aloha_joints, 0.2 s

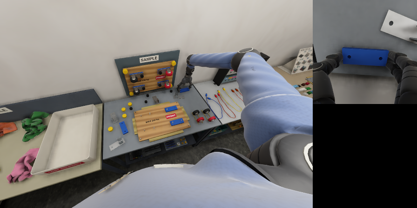R joints 81 40 -113 57 -62 9 16, 901 -518 23, 0 0 -100, -9 100 0, 115, tips 0 -69 178, 15 69 179, -15 69 179. Torso joints 855. Camera 131 -24 863, 59 -13 -79, -22 -98 0
[1.416, 0.701, -1.966, 0.999, -1.078, 0.150, 0.277, 0.75, 0.000, -0.069, 0.178, 0.015, 0.069, 0.179, -0.015, 0.069, 0.179, 0.855]

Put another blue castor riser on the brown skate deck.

[1.448, 0.734, -1.952, 1.075, -1.109, 0.120, 0.306, 0.66, 0.000, -0.055, 0.178, 0.015, 0.057, 0.179, -0.015, 0.057, 0.179, 0.855]
